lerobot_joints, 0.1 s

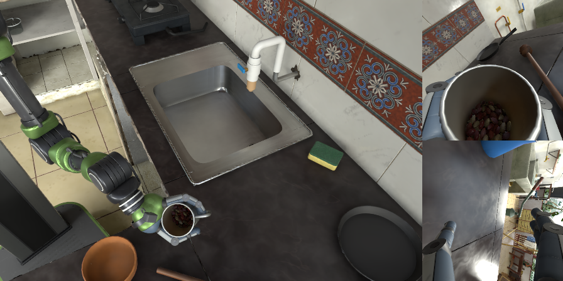R joints 0 16 110 0 -112 0, 665 -222 1036, 82 0 -57, 57 0 82, 126, tips 0 -75 146, 12 74 147, -12 74 147. L joints 4 9 110 4 -66 65, 689 336 1061, 75 60 -28, 35 -72 -60, 29, tips 0 20 142, 12 -30 144, -12 -22 144. Torso joints 656. Camera 937 120 1740, -45 48 -76, 73 69 0
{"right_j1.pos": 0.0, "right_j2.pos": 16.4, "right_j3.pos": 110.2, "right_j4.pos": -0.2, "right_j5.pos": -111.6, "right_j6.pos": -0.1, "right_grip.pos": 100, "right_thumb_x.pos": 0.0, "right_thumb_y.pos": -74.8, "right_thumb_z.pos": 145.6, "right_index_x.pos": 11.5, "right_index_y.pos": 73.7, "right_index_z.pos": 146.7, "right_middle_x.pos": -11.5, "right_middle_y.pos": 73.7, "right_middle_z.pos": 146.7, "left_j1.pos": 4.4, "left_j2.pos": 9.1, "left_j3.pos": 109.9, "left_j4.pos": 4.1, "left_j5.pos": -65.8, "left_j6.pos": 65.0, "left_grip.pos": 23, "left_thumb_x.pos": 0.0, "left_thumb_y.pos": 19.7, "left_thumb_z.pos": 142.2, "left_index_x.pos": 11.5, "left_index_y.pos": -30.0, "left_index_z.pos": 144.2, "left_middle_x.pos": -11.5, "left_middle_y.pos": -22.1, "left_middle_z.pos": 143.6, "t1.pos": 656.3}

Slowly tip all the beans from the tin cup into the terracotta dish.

{"right_j1.pos": 0.0, "right_j2.pos": 16.4, "right_j3.pos": 110.2, "right_j4.pos": -0.2, "right_j5.pos": -111.6, "right_j6.pos": -0.1, "right_grip.pos": 100, "right_thumb_x.pos": 0.0, "right_thumb_y.pos": -74.8, "right_thumb_z.pos": 145.6, "right_index_x.pos": 11.5, "right_index_y.pos": 73.6, "right_index_z.pos": 146.8, "right_middle_x.pos": -11.5, "right_middle_y.pos": 73.6, "right_middle_z.pos": 146.8, "left_j1.pos": 3.4, "left_j2.pos": 6.8, "left_j3.pos": 115.6, "left_j4.pos": 8.5, "left_j5.pos": -76.3, "left_j6.pos": 56.1, "left_grip.pos": 10, "left_thumb_x.pos": 0.0, "left_thumb_y.pos": -1.4, "left_thumb_z.pos": 134.1, "left_index_x.pos": 11.5, "left_index_y.pos": -20.9, "left_index_z.pos": 143.8, "left_middle_x.pos": -11.5, "left_middle_y.pos": -8.1, "left_middle_z.pos": 140.6, "t1.pos": 656.4}
